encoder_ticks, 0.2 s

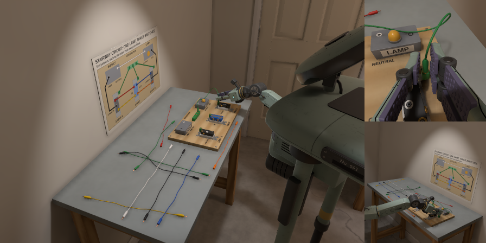R joints 82 74 -73 93 -94 45 -12, 866 -277 70, 86 24 -46, 27 -96 0, 14. Torso joints 618. Base. Camera -180 715 823, 69 -48 -54, -58 -81 -2
2981,2884,1218,3110,974,2564,1906,14,618,0,0,2048

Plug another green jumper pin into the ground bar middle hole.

2985,2886,1219,3113,975,2566,1908,14,618,0,0,2048
